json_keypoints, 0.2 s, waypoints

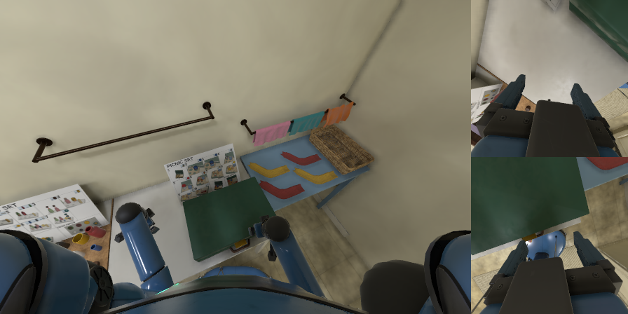R 337 -115 244, 25 6 -97, 21 -98 -1, 94. L 373 410 206, 14 15 -98, -66 -72 -21, 94. Base. Head 0 50. Camera 152 0 982, 62 0 -78, 0 -100 0
{"right": {"points": [307.7, -122.7, 360.4, 325.2, -59.3, 245.0, 349.6, -170.5, 243.8]}, "left": {"points": [355.7, 391.4, 323.1, 335.2, 368.6, 193.8, 410.9, 450.4, 217.6]}, "base": [0.0, 0.0, 0.000], "head": [0.002, 0.874]}

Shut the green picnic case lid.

{"right": {"points": [309.2, -124.2, 361.5, 327.5, -61.5, 245.8, 351.0, -173.0, 245.2]}, "left": {"points": [355.4, 391.0, 323.4, 335.0, 368.2, 194.1, 410.7, 450.0, 218.0]}, "base": [-0.1, 0.1, 0.000], "head": [-0.001, 0.874]}
